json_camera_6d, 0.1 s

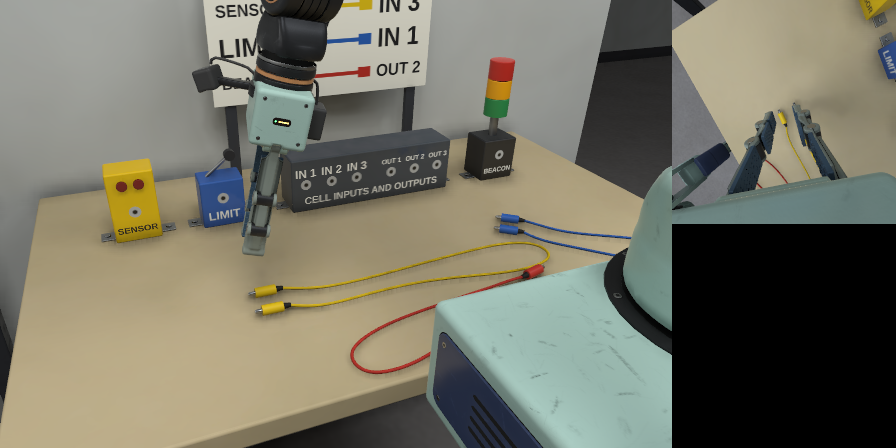R -98 7 682, -23 87 43, -17 -47 87, 32. Base. Camera 1250, 0 -88 -48
{"arm": {"position": [-0.098, 0.007, 0.682], "rotation": [-0.959, -0.127, -0.255, -0.169, -0.469, 0.867], "gripper": 0.032}, "base": [0.000, 0.000, 0.000]}

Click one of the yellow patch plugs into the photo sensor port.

{"arm": {"position": [-0.095, 0.015, 0.709], "rotation": [-0.918, -0.093, -0.386, -0.304, -0.459, 0.835], "gripper": 0.032}, "base": [0.000, 0.000, 0.000]}
